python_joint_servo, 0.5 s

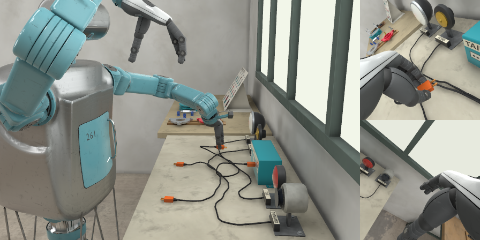R joints 129 38 -62 111 96 -115 74, 379 -158 477, 0 0 -100, 100 0 0, 96, tips 15 -12 123, 21 106 124, 4 106 125. L joints 69 66 -75 110 44 -104 135, 458 444 79, 14 1 -99, 3 -100 0, 15, tips 15 -32 124, 21 -61 125, 4 -62 125. Torso joints 320. Base. Camera 616 -950 533, -22 95 -24, 97 22 -2
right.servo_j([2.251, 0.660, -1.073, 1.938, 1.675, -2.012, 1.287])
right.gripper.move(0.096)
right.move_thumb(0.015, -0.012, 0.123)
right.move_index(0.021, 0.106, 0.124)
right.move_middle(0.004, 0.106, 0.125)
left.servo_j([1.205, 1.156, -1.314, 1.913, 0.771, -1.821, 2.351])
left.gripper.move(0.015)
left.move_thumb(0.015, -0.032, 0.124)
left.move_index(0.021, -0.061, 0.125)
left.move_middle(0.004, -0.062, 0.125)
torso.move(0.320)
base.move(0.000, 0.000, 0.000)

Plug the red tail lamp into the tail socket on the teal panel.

left.servo_j([1.202, 1.038, -1.295, 1.765, 0.793, -1.897, 2.448])
left.gripper.move(0.001)
left.move_thumb(0.018, -0.054, 0.116)
left.move_index(0.020, -0.046, 0.120)
left.move_middle(0.004, -0.055, 0.122)
